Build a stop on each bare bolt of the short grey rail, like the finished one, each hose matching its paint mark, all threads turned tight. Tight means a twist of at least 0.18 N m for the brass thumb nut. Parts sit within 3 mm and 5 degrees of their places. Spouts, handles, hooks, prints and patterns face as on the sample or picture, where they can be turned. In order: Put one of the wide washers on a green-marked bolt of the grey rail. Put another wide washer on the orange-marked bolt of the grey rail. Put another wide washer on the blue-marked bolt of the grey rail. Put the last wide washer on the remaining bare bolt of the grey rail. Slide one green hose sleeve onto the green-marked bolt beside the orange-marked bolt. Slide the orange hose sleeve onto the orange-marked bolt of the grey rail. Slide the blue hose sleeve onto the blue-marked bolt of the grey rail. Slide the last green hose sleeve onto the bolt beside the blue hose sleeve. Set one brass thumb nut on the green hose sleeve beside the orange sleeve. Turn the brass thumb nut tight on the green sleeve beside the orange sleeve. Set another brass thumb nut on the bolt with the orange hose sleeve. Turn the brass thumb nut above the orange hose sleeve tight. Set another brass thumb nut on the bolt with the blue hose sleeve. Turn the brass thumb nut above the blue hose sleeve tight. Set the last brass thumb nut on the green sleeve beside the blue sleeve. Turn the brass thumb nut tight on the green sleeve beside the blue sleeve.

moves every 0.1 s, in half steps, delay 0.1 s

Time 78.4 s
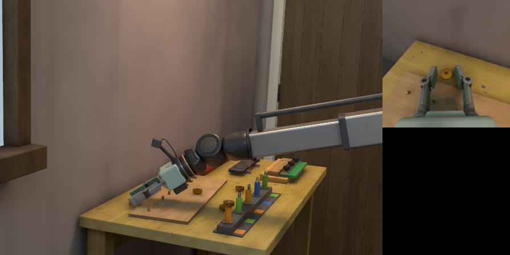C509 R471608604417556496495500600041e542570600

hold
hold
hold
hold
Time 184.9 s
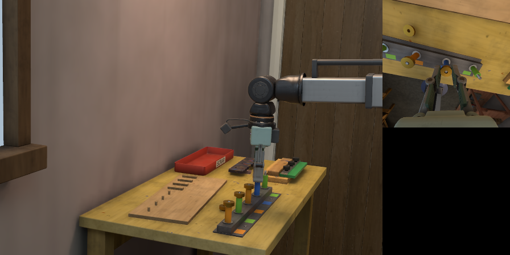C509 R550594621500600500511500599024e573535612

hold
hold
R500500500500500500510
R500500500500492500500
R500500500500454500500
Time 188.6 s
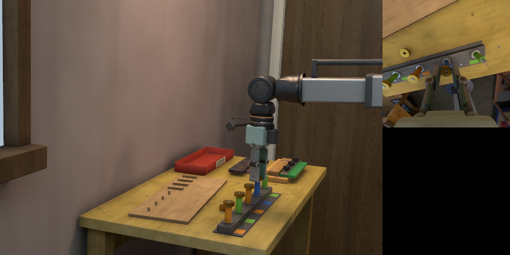C509 R550594620500600500559500581025e573535612

R500500500500648500500
R500500500500654500500
R500500500500656500500
R500500500500656500500
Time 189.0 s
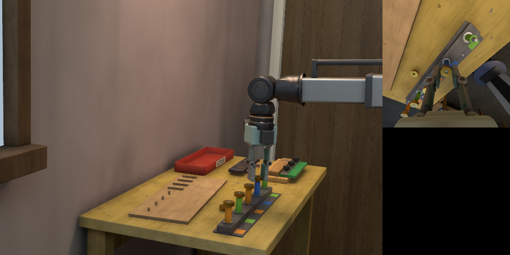C509 R550594620500600500597500523025e573535612

R500500500500656500500
R500500500500658500500
R500500500500658500500
R500500500500658500500
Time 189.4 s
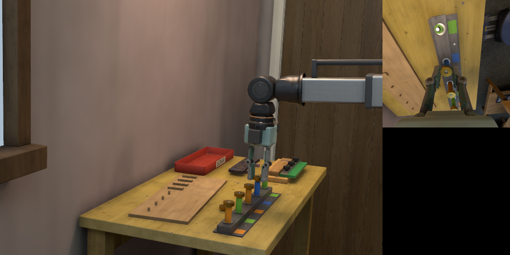C509 R550594620500600500583500444025e573535612

R500500500500656500500
R500500500500656500500
R500500500500656500500
R500500500500658500500
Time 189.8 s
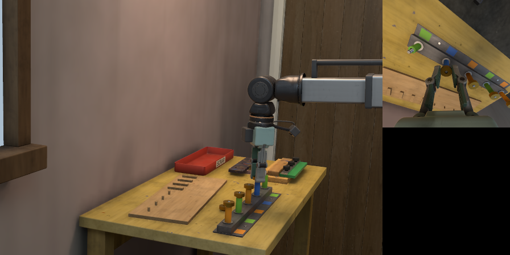C509 R550594621500600500523500403025e573535612

R502500499500658500500
R502500499500658500500
R502500499500656500500
R500500500500656500500
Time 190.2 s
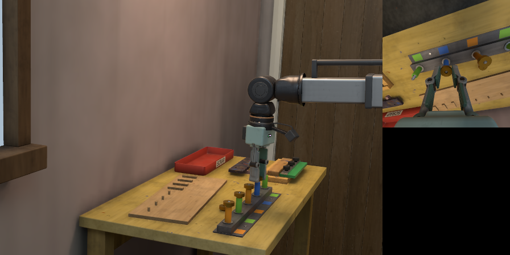C509 R550594621500600500443500418025e573535612

R500500500500656500500
R500500500500658500500
R500500500500658500500
R500500500500658500500
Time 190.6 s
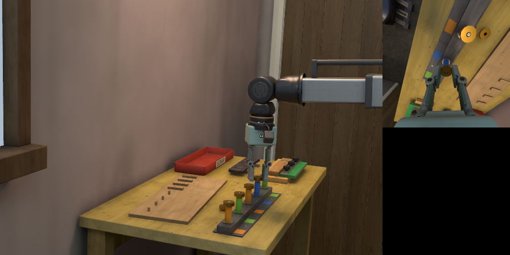C509 R550594621500600500400500497025e573535612

R500500500500656500500
R500500500500656500500
R500500500500656500500
R500500500500658500500
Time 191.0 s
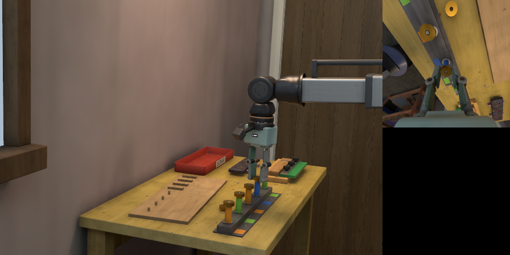C509 R550594621500600500424500565025e573535612

R500500500500650500500
R500500500500610500500
R500500500500566500500
hold
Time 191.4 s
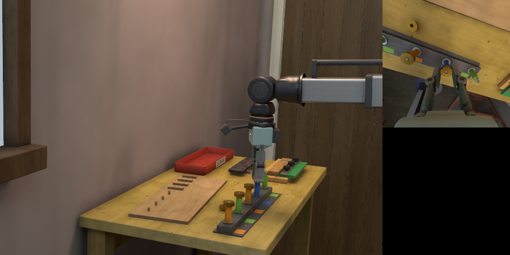C509 R550594621500600500496500600025e573536612

hold
hold
hold
R500500500500498500510
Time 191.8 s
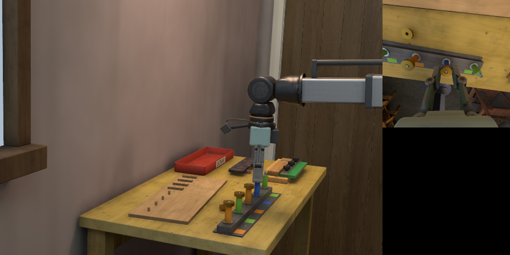C509 R550594621500600500515500599025e573536612

R500500500500490500500
R500500500500452500500
R500500500500408500500
R500500500500372500500
R500500500500352500500
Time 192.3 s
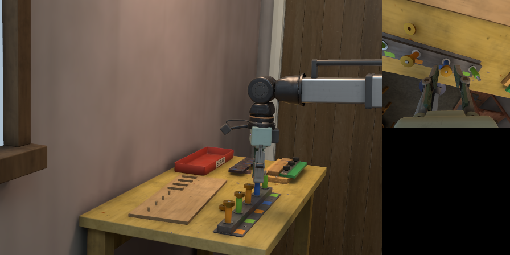C509 R550594621500600500496500600035e573536612

R500500500500346500500
R500500500500344500500
R500500500500344500500
R500500500500344500500
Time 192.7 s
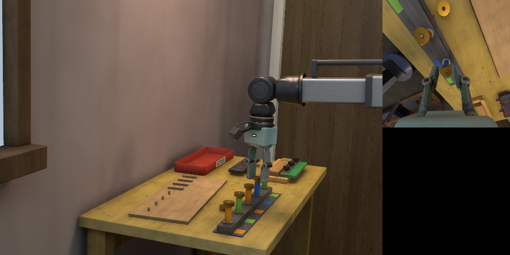C509 R550594621500600500433500575035e573536612

R500500500500344500500
R500500500500344500500
R500500500500344500500
R500500500500344500500
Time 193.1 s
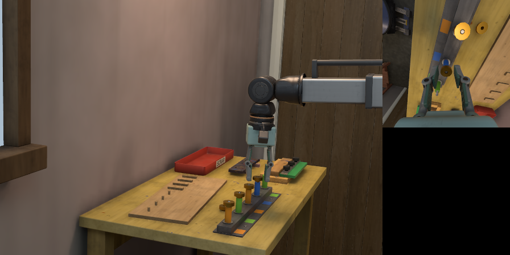C509 R550594621500600500400500501035e573536612

R500500500500342500500
R500500500500342500500
R500500500502342499500
R500500500502344499500
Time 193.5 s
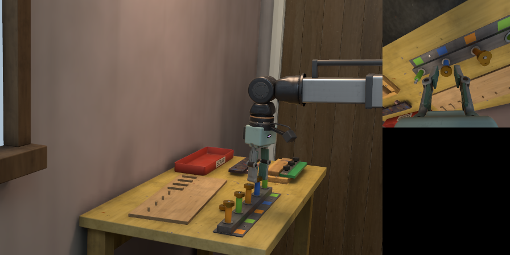C509 R550594621500600500432500426035e574536612

R500500500502344499500
R500500500500344500500
R500500500500344500500
R500500500500344500500
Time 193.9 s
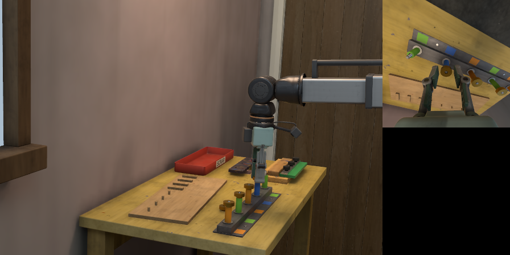C509 R550594621500600500520501402035e573536611

R500500500500344500500
R500500500500344500500
R500500500502344499500
R500500500502342499500
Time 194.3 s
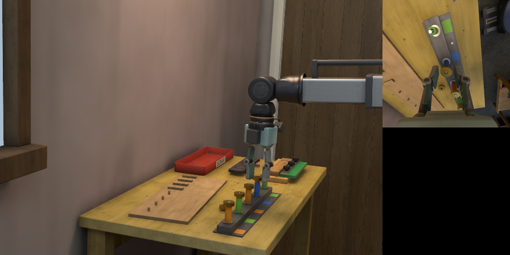C509 R550594621500600500586500449035e573536612

R500500500502342499500
R500500500500342500500
R500500500500344500500
R500500500500352500500
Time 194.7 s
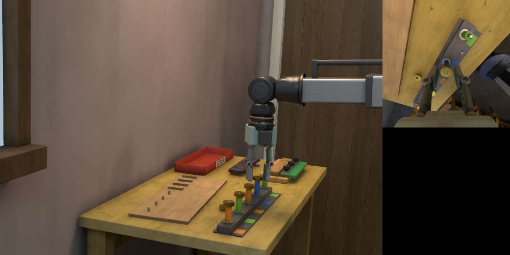C509 R550594621500600501598500520035e573536611

R500500500500390500500
R500500500500442500479
R500500500500518500500
R500500500500582500500
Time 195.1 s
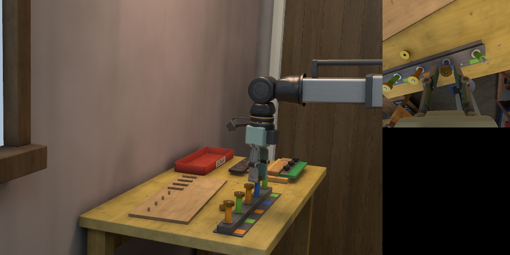C509 R550594621500600500558500582035e573536612

R500500500500626500500
R500500500500646500500
R500500500500654500500
R500500500500656500500
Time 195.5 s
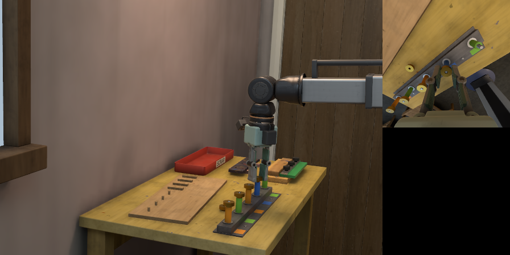C509 R550594621500600500590500543023e573536612

R500500500500658500500
R500500500500658500500
R500500500500658500500
R500500500500656500500
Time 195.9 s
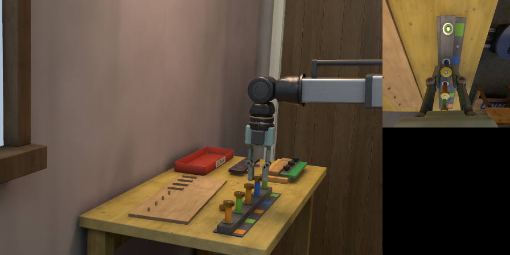C509 R550594621500600500596500472023e573536611

R500500500500656500500
R500500500501656502500
R500500500501658502500
R500500500501658502500
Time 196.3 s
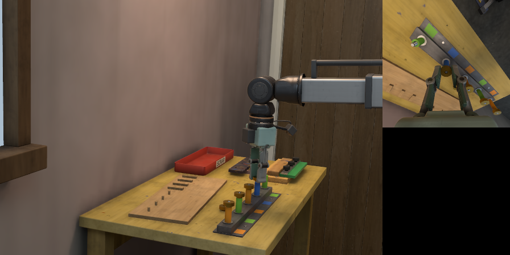C509 R550594621500600500543500410023e573536612

R500500500500658500500
R500500500500656500500
R500500500500656500500
R500500500500656500500
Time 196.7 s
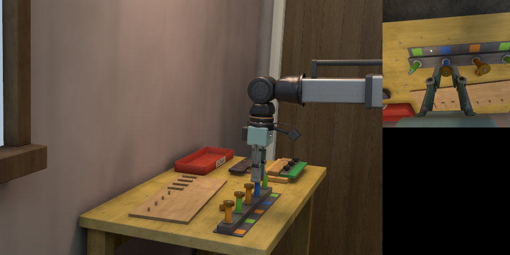C509 R550594621500600500452500412023e573536612

R500500500500656500500
R500500500500658500500
R500500500500658500500
R500500500500658500500
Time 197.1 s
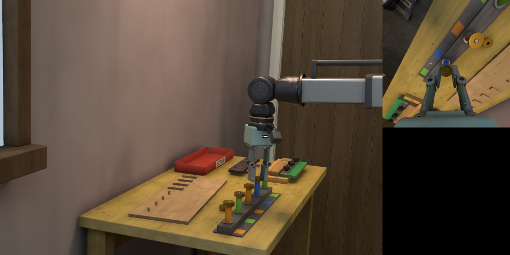C509 R550594621500600500406500466023e573536612

R500500500500656500500
R500500500500656500500
R500500500500656500500
R500500500500658500500
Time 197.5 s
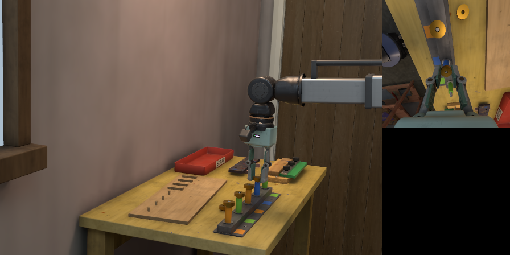C509 R550594621500600500417500556023e573536612

R500500500500658500500
R500500500500650500500
R500500500500610500500
R500500500500564500500
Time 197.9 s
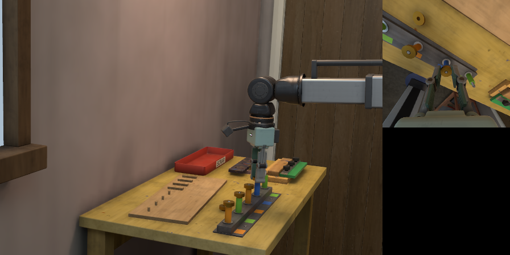C509 R550594621500600500486500599023e573536612

hold
hold
hold
hold
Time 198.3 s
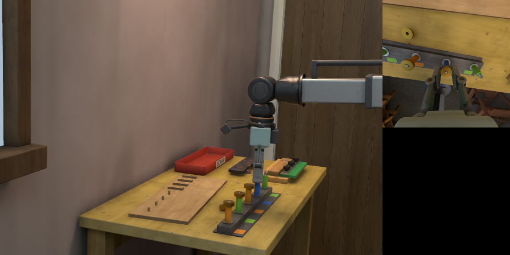C509 R550594621500600500514500599023e573536612

R500500500500500500511
R500500500500492500500
R500500500500454500500
R500500500500410500500
R502498499500372500500
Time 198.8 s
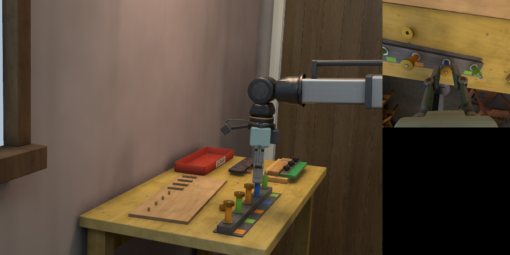C509 R550594621500600500509500600035e573536612

R500500500500354500500
R500500500500348500500
R500500500500346500500
R500500500500346500500
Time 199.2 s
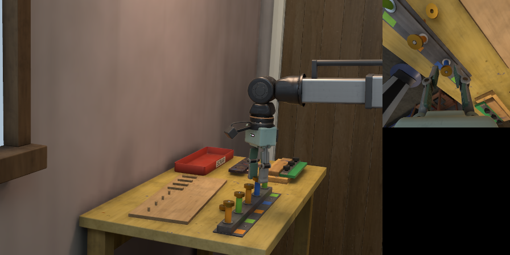C509 R550594620500600500442500582034e573536612

R500500500500346500500
R500500500500346500500
R500500500500346500500
R500500500500346500500
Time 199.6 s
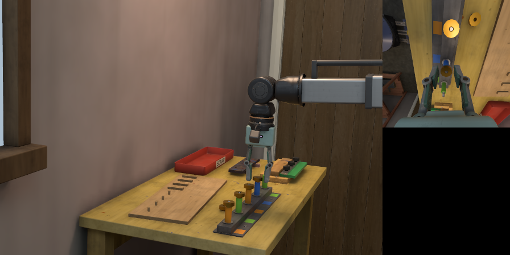C509 R550594620500600500401500513034e573536612

R500500500500346500500
R500500500500346500500
R500500500500344500500
R500500500500344500500
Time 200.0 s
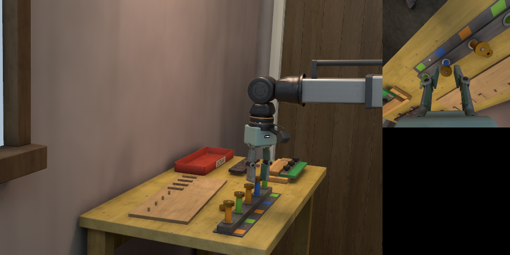C509 R550594620500600500423500436034e573536612

R500500500500344500500
R500500500500346500500
R500500500500346500500
R500500500500346500500
